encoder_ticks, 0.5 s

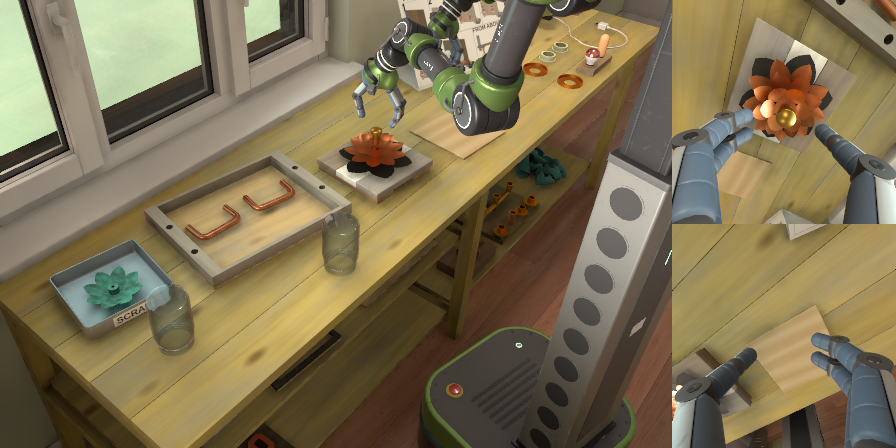R joints 6 34 47 41 -75 93, 675 -211 169, 0 0 -100, -31 -95 0, 59, tips 0 -39 145, 12 38 147, -12 37 147. L joints -19 9 85 -31 -67 -128, 561 112 172, 0 0 -100, 88 47 0, 68, tips 0 43 145, 12 -42 147, -12 -42 147. Torso joints 793. Base. Camera -541 1098 1059, 60 -47 -64, -61 -79 1
2113,2436,2580,2510,1192,3111,59,0,-39,145,12,38,147,-12,37,147,1834,2146,3020,1699,1284,596,68,0,43,145,12,-42,147,-12,-42,147,793,0,0,2048

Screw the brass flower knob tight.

2113,2439,2575,2510,1194,3110,60,0,-39,145,12,38,147,-12,38,147,1823,2047,3259,1717,1155,531,69,0,43,146,12,-43,147,-12,-43,146,793,0,0,2048
